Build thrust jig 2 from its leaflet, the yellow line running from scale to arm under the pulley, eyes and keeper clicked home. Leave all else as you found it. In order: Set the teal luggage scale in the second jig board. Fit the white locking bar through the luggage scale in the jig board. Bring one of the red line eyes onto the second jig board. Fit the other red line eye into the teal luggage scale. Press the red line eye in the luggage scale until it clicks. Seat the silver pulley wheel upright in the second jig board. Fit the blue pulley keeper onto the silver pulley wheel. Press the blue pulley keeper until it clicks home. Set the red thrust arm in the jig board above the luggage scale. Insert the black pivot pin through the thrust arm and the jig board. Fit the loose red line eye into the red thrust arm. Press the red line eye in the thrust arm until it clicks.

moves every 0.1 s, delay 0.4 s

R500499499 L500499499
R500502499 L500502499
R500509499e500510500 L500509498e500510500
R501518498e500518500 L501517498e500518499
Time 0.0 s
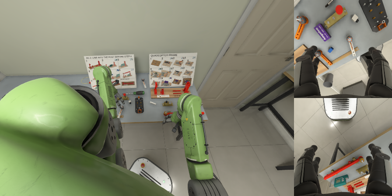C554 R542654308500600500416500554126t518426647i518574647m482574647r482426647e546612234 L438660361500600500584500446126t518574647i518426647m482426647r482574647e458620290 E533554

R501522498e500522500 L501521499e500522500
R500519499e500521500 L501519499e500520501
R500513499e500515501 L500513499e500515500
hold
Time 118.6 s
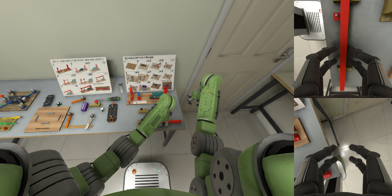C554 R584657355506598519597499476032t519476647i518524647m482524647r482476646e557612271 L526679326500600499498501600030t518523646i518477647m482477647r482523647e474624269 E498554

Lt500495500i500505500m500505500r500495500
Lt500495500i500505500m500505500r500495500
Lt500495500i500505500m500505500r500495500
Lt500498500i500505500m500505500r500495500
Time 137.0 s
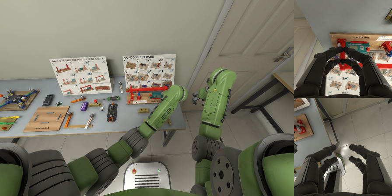C554 R584641345506598519597499476032t519476647i518524647m482524647r482476646e556610266 L535655366498583556400500496000t519507646i518494646m482486647r482513647e485623278 E498554

L499498508
hold
L499499500
hold
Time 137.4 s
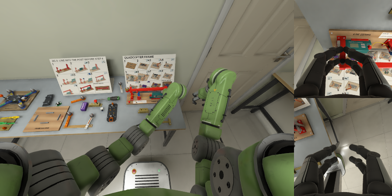C554 R584641345506598519597499476032t519476647i518524647m482524647r482476646e556610266 L535655371498583556400500496000t519507646i518494646m482486647r482513647e486621281 E498554

hold
Lr500494498
Lt500502500i500499500m500503499r500497499
Lt500508500i500492500m500498499r500502499
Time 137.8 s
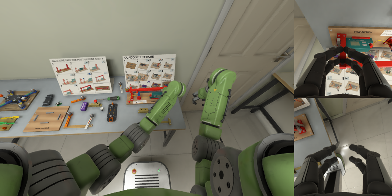C554 R584641345506598519597499476032t519476647i518524647m482524647r482476646e556610267 L535655373498583556400500496000t519507646i518494646m482486646r482513647e486620282 E498554

Lt500512500i500488500m500495500r500506499
Li500488501m500494501r500506500
Lm500494501r500505500
Lm500494501
L499499500i500499500m500494501r500501500
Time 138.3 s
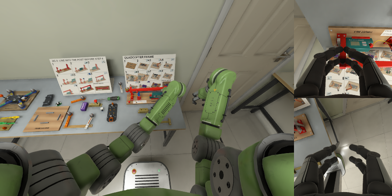C554 R584641345506598519597499476032t519476647i518524647m482524647r482476646e556610267 L535655373498583556400500496001t519509646i518492646m482486646r482514647e486620282 E498554

Lm500499500
Lm500501500
hold
hold
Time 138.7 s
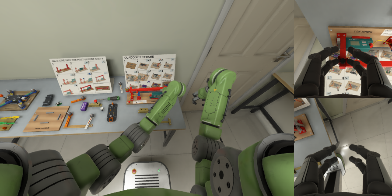C554 R584641345506598519597499476032t519476647i518524647m482524647r482476646e556610267 L535655373498583556400500496022t519519646i518481647m482481646r482520646e486620282 E498554

L499499491
L499499484
L494500485
L488499490
L486500496
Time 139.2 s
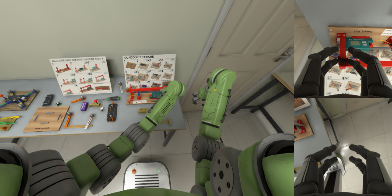C554 R584641345506598519597499476032t519476647i518524647m482524647r482476646e556610266 L535655373498583556400500496022t519519646i518481647m482480646r482520646e486621281 E498554

L490500501
L494499505
L497499506
hold
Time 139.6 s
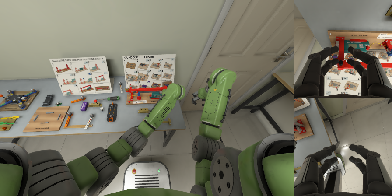C554 R584641345506598519597499476032t519476647i518524647m482524647r482476646e556610267 L533655368498583556400500496022t519519646i518481647m482480646r482520646e484623278 E498554

hold
hold
Lm500499501
L499499500
